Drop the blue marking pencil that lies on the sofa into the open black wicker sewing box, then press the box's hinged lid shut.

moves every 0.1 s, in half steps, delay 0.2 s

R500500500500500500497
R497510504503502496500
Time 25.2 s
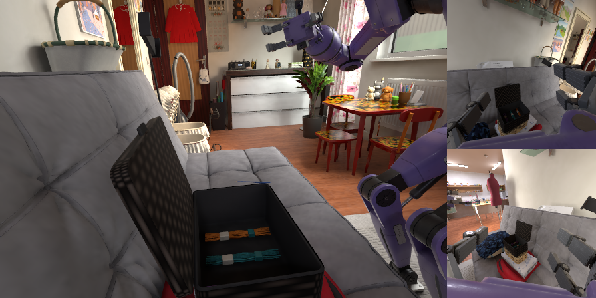C520 R547475435449507414419528551128e645496534 L576458294410507544539468586128e677518296

R495526507505504493489
R489548514509508487500
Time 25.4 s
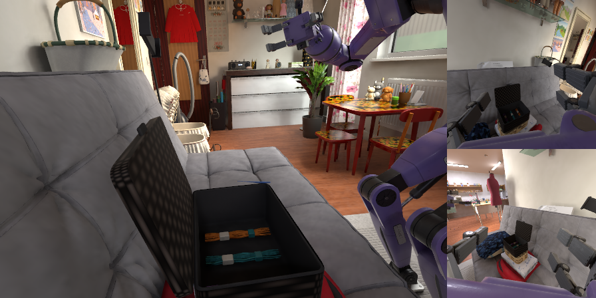C520 R547476436448508415419528552127e645495534 L576458294410507544539468586128e677518296

R484568519514510480489
R481582523517512475500
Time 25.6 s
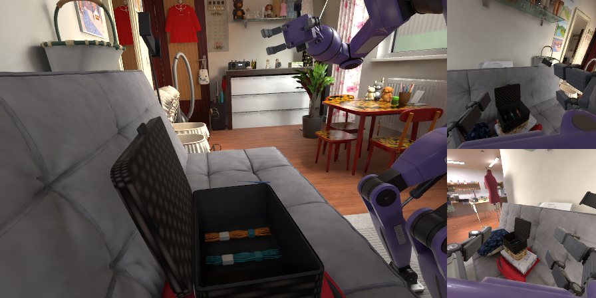C520 R546481437447513416422530555117e646492535 L576458294410507544539468586128e677518296

R479590525517516473488
R479592526519516473500
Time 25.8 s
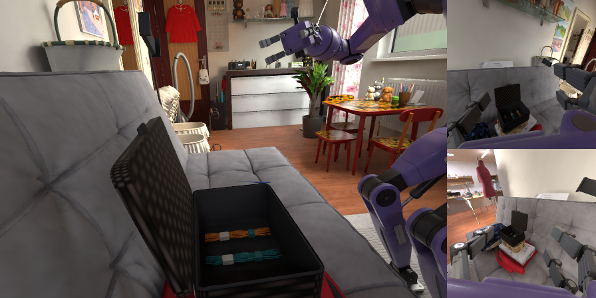C520 R544490439445523420427534560108e645485538 L576458294410507544539468586128e677518296

R479592526519514473488
R478592528519516473500
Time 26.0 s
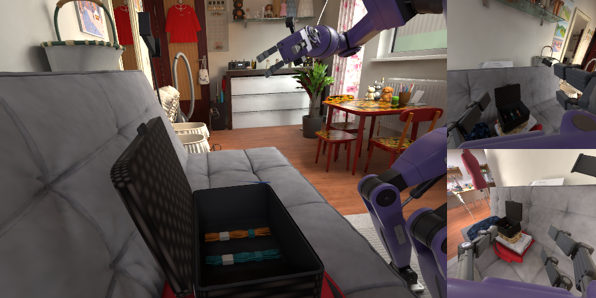C520 R542500442443534425435537566099e642476541 L576458294410507544539468586128e677518296

R478592528519516473489
R478592528519516473500
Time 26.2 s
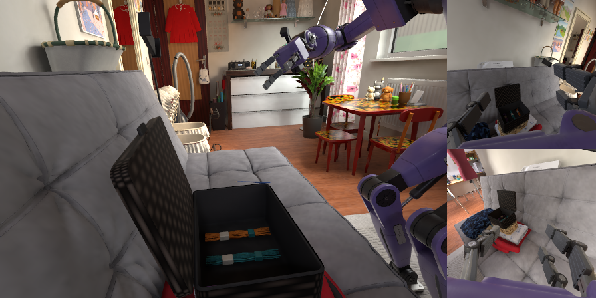C520 R539510445443545431443538572089e638473542 L576458294410507544539468586128e677518296

R480592529519516473490
R480590529519516473500
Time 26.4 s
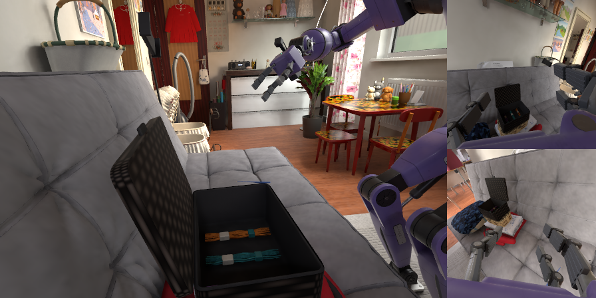C520 R537518447444553436449539577080e636474542 L576458294410507544539468586128e677518296

R481590527520514471489
R481592527520514471500
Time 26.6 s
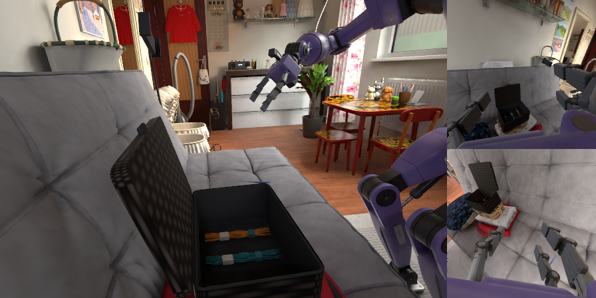C520 R535530451447565445460538583072e630479540 L576458294410507544539468586128e677518296

R480592529519516473489
R481590527519516473500e452538477
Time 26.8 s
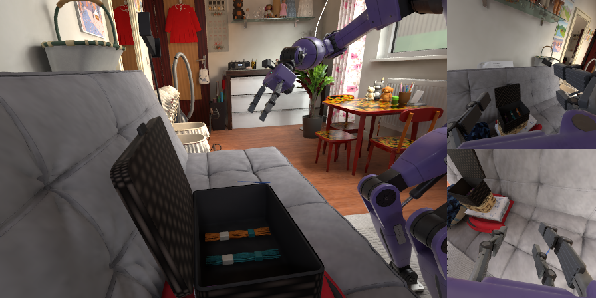C520 R532541454452574453468535588062e625483538 L576458294410507544539468586128e677518296

R481590527519514473491e448536474
R481590527519514473500
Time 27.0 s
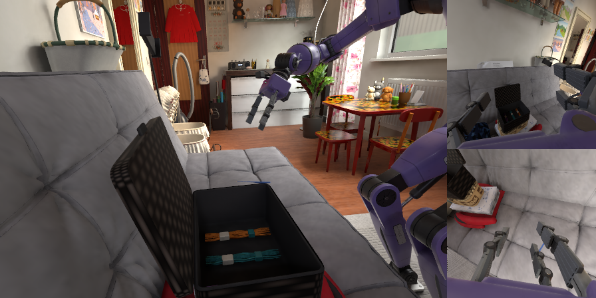C520 R530551457457582461477532592054e620488535 L576458294410507544539468586128e677518296

R483592525519516473492
R486594522519516473500
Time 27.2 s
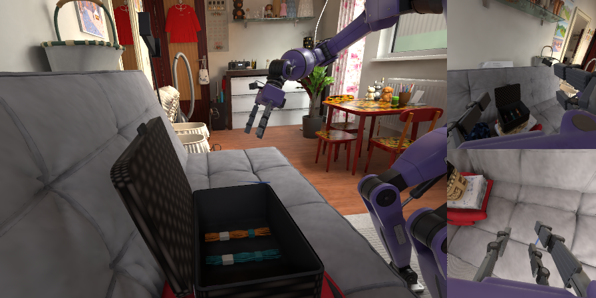C520 R528561460464588469485527595046e614492532 L576458294410507544539468586128e677518296

R488598518519514473495
R489598516519514475500
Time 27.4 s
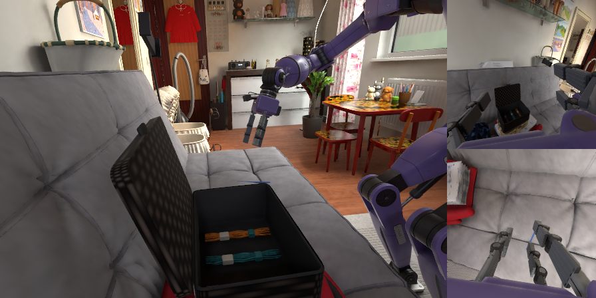C520 R527569462470592475491523597039e612495530 L576458294410507544539468586128e677518296

R491596513519516475497
R494594511517514477500
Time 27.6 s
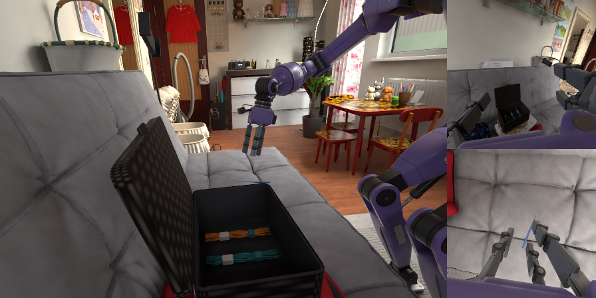C520 R525583464481597485500515599035e604504522 L576458294410507544539468586128e677518296

R497590507516512479500
R499574504514510482500
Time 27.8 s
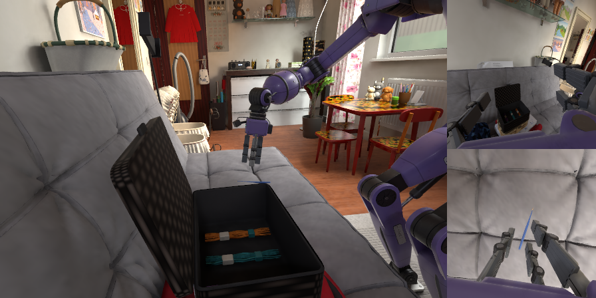C520 R524593466490599492507509599032e599509515 L576458294410507544539468586128e677518296

R500550500510508488500
R502528502505504493500
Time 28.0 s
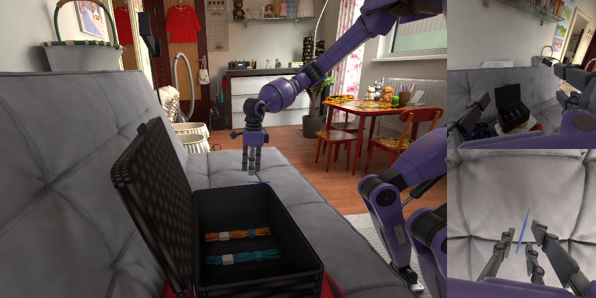C520 R524602466497600497511503599032e595513509 L576458294410507544539468586128e677518296

R502512500502502498500
hold
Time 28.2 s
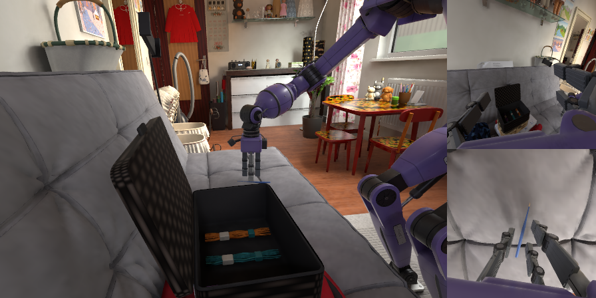C520 R525605466501600499513500599032e593514506 L576458294410507544539468586128e677518296

hold
hold
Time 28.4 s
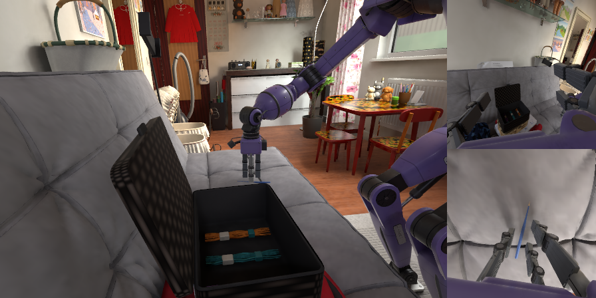C520 R524606466500600500513500599032e593514505 L576458294410507544539468586128e677518296

R500502502
R500506502
R500510502
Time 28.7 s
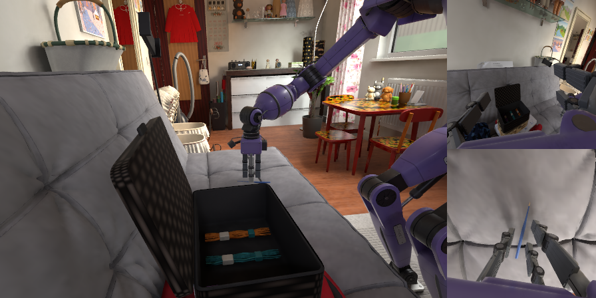C520 R524606466500600500513500599032e593514505 L576458294410507544539468586128e677518296

R500512502
R500512502
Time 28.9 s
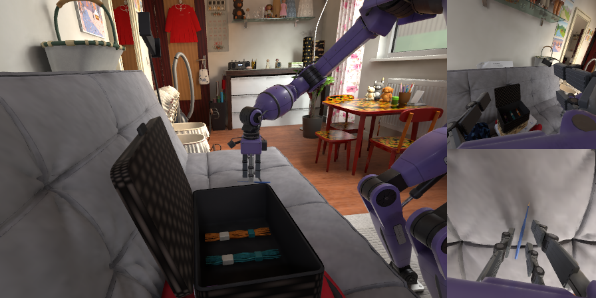C520 R524607467500600500514500599032e593515505 L576458294410507544539468586128e677518296

R500512502
R500510500
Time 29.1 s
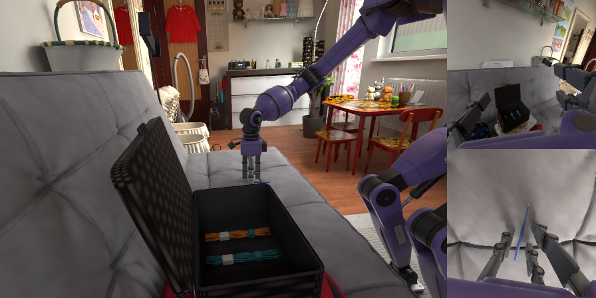C520 R524608467500600500513500599032e593515505 L576458294410507544539468586128e677518296

R500510498
R500512500
